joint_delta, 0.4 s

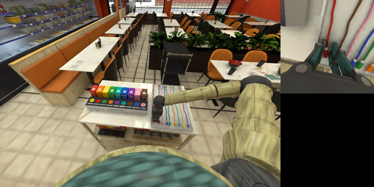R joints 88 57 62 127 69 66 93, 532 -227 926, 1 2 -100, -31 -95 -2, 20. Torso joints 836. Base. Head -11 46. Camera 130 -16 1685, 68 -14 -72, -19 -98 0

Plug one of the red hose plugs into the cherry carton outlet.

R501491500496505509503500
